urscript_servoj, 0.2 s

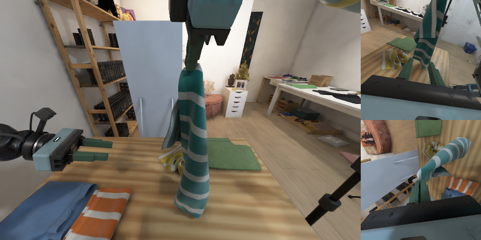R joints 154 15 -70 89 -91 104 157, 483 -22 803, 61 10 -79, -78 -11 -62, 2. L joints 99 77 -63 116 -36 46 -58, 474 214 575, 22 -92 -31, -97 -23 0, 40. Torso joints 386. Base. Head 0 29. Camera 213 0 816, 88 0 -48, 0 -100 0
servoj([2.6899, 0.2601, -1.2194, 1.5497, -1.5885, 1.8193, 2.7402]) # right
rq_move(250) # right
servoj([1.7210, 1.3368, -1.1026, 2.0213, -0.6366, 0.8099, -1.0120]) # left
rq_move(163) # left
set_torso([0.386])
set_base([0.000, 0.000, 0.0000])
set_head([-0.0012, 0.4991])

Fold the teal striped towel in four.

servoj([2.6902, 0.2601, -1.2193, 1.5498, -1.5888, 1.8195, 2.7419]) # right
rq_move(255) # right
